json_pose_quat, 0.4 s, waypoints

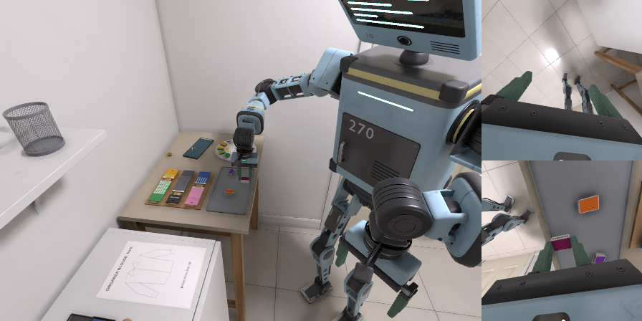R 336 -380 60, 0 0 -100, 77 -64 0, 35. L 471 274 287, 0 0 -100, 0 -100 0, 110. Base. Camera 819 390 786, -42 -70 -57, -85 53 -3
{"right": {"position": [0.336, -0.380, 0.060], "rotation": [0.001, -0.906, -0.422, -0.002], "gripper": 0.035}, "left": {"position": [0.471, 0.274, 0.287], "rotation": [0.000, 1.000, 0.001, 0.000], "gripper": 0.110}, "base": [0.000, 0.000, 0.000]}

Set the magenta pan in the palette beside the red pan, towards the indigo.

{"right": {"position": [0.245, -0.503, 0.071], "rotation": [0.004, -0.847, -0.531, 0.001], "gripper": 0.033}}
